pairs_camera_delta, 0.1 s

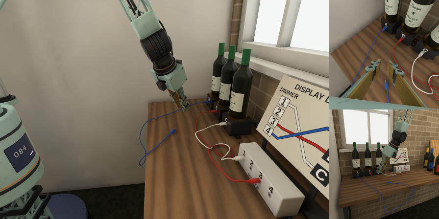R 84 -21 827, 33 59 74, 66 41 -63, 28. Camera 466, -6 -90 -44

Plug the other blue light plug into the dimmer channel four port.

position x=-30 y=+28 z=-34 rotation rx=-3.2 ry=-6.9 rz=-4.7
